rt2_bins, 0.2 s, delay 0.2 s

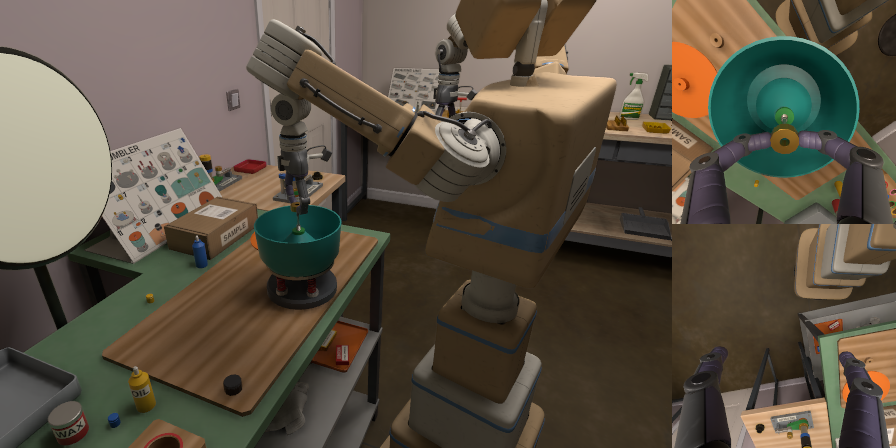R 317 -351 1156, 0 0 -100, 0 100 0, 126, tips 0 -74 146, 0 74 147. L 409 212 1084, 0 0 -100, -89 47 0, 24, tips 0 21 130, 0 -19 130. Base. Camera -223 863 1495, 56 -70 -45, -79 -62 -1

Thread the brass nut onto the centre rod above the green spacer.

0 128 128 128 128 128 128 0 128 128 128 128 128 128 128 128 117 128 128 128 237 128 128 128 128 128 128 128 128 128
